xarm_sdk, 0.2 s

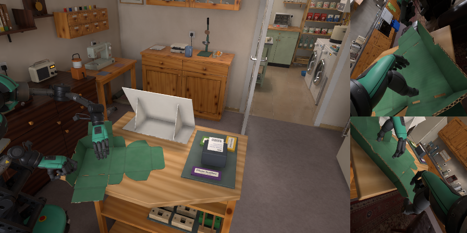R 441 -161 54, 26 -5 -96, 92 30 24, 28, tips 16 17 106, 16 76 108, 6 44 74, -10 40 66, -21 39 60. L 548 27 34, 9 -1 -100, -12 99 -2, 80, tips 15 1 124, 21 -94 125, 4 -94 125, -13 -95 122, -27 -93 108. Base. Camera 801 -950 791, 11 86 -49, 99 -11 3
right.set_servo_cartesian([440.7, -161.4, 53.7, 166.3, 7.2, 106.5])
right.set_gripper_position(244)
right.move_thumb(15.8, 17.4, 106.4)
right.move_index(16.1, 76.2, 107.7)
right.move_middle(6.2, 43.8, 74.5)
right.move_ring(-9.8, 40.1, 66.2)
right.move_little(-20.9, 38.9, 59.6)
left.set_servo_cartesian([547.8, 27.1, 34.2, -178.9, 5.1, -172.8])
left.set_gripper_position(707)
left.move_thumb(15.3, 0.7, 124.4)
left.move_index(21.1, -94.2, 125.1)
left.move_middle(4.0, -94.0, 125.4)
left.move_ring(-12.6, -95.3, 121.8)
left.move_little(-27.1, -92.7, 107.9)
base.move(0.0, 0.0, 0.0)

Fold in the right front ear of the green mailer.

right.set_servo_cartesian([440.6, -161.3, 53.8, 166.3, 7.2, 106.5])
right.set_gripper_position(245)
right.move_thumb(15.6, 17.2, 106.3)
right.move_index(15.9, 76.3, 107.8)
right.move_middle(6.2, 43.3, 74.4)
right.move_ring(-9.9, 40.5, 66.0)
right.move_little(-20.6, 38.9, 59.7)
left.set_servo_cartesian([545.1, 26.9, 35.7, -178.9, 5.1, -172.8])
left.set_gripper_position(709)
left.move_thumb(15.3, 0.7, 124.8)
left.move_index(21.1, -94.4, 125.5)
left.move_middle(4.0, -94.2, 125.4)
left.move_ring(-12.7, -95.3, 121.8)
left.move_little(-28.2, -96.3, 106.6)
base.move(-0.1, 0.1, 0.0)
